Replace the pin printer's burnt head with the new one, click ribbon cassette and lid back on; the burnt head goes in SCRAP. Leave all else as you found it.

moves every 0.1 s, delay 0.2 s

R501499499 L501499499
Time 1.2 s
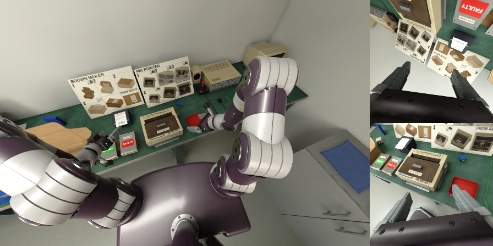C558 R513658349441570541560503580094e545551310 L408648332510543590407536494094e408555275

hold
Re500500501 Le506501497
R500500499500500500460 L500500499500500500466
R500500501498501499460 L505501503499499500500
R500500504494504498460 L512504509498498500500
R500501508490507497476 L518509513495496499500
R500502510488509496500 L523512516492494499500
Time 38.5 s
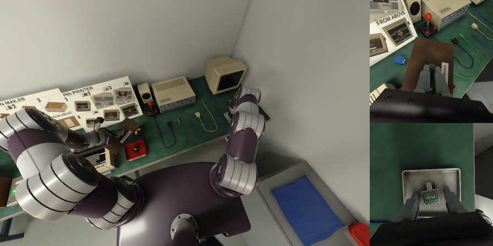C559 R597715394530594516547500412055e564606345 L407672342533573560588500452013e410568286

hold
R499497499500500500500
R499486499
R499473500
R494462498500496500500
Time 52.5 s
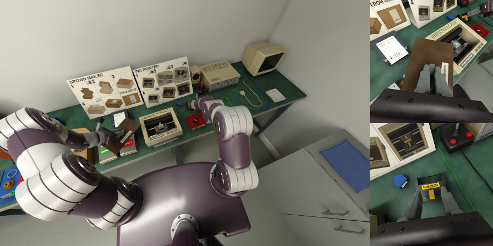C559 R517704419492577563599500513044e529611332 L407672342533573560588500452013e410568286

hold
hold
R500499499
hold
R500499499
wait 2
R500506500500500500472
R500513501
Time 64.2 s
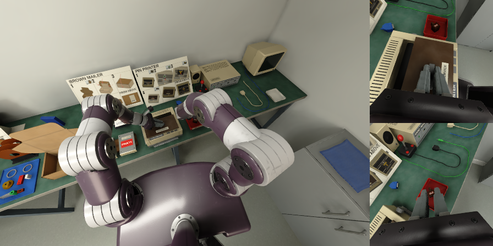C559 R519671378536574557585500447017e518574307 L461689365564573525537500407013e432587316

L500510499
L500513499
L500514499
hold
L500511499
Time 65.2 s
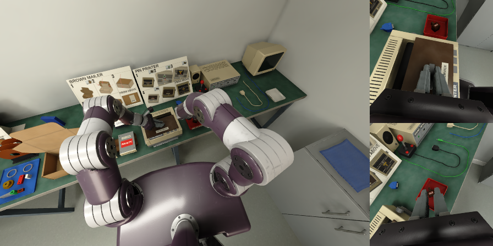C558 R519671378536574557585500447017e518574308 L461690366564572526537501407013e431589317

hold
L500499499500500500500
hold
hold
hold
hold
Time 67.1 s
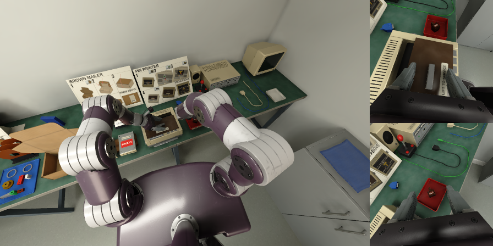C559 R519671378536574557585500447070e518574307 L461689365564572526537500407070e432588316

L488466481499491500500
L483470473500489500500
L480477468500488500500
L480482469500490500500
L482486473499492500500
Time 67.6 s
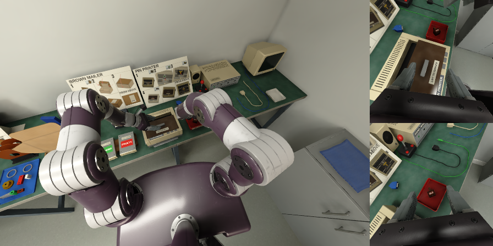C559 R519671378536574557585500447070e518574307 L455674356559573534550500414070e430572307

L488491480499495500500
L493494487499497500500
L497497493
hold
hold
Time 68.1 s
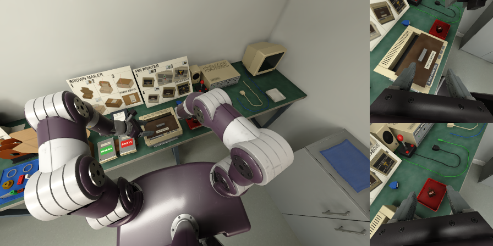C558 R519671378536574557585499447070e518574308 L447668346555573541560500420070e428563295

hold
hold
hold
hold
hold
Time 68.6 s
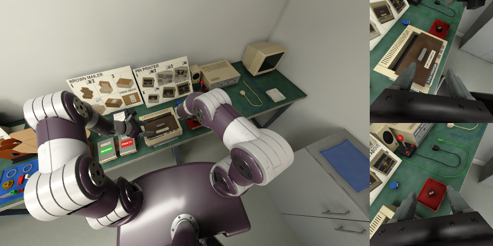C558 R519671378536574557585500447070e518574308 L447668345555573540560499420070e428563295

hold
hold
hold
hold
hold
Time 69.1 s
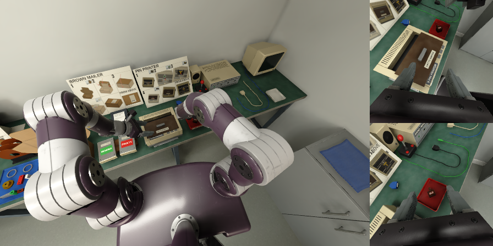C558 R519671378536574557585500447070e518574308 L447668345555573540560499420070e428563295

done
